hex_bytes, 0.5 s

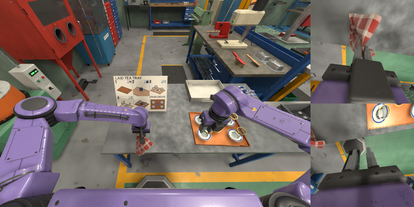R 238 456 222, 0 100 0, 100 0 2, 27. L -75 610 264, 1 100 1, 100 -1 0, 10. Base. Head 0 50. Camera 1542, 0 77 64, 100 0 0

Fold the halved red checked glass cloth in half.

800800800800800800B798806B535B800800800F24800800800800800
